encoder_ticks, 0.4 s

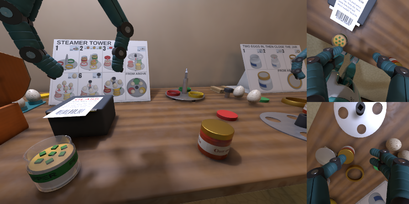R joints 94 70 -76 47 100 -96 -53, 557 -493 133, -5 4 -100, 63 77 0, 50, tips 0 -34 145, 12 33 146, -12 33 147. L joints 114 59 -77 122 -73 87 32, 364 98 173, 6 3 -100, 58 -82 1, 62, tips 0 40 145, 12 -39 146, -12 -39 147. Torso joints 468. Base. Head 2 21. Camera 200 2 177, 93 3 -36, 3 -100 0
3117,2847,1183,2578,3191,952,1442,50,0,-34,145,12,33,146,-12,33,147,3344,2724,1169,3434,1219,3039,2412,62,0,40,145,12,-39,146,-12,-39,147,468,0,0,2048,2066,2287

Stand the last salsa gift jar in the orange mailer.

3117,2847,1183,2580,3191,952,1444,50,0,-34,146,12,32,146,-12,33,147,3343,2726,1169,3434,1219,3039,2411,62,0,40,145,12,-39,146,-12,-39,147,468,0,-27,2039,2066,2287
